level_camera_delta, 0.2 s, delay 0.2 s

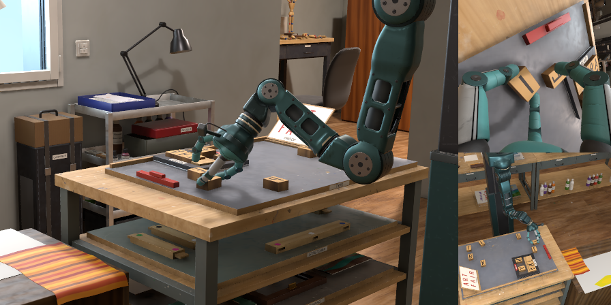R -41 434 1747, -54 72 44, 28 -34 90, 59, tips 0 -36 152, 37 21 153, -31 18 153. Base. Camera 1347, 1 22 98, 100 -3 0

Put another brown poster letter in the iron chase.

R506477508500501500485t500508498i500500500m510494496 B500500500
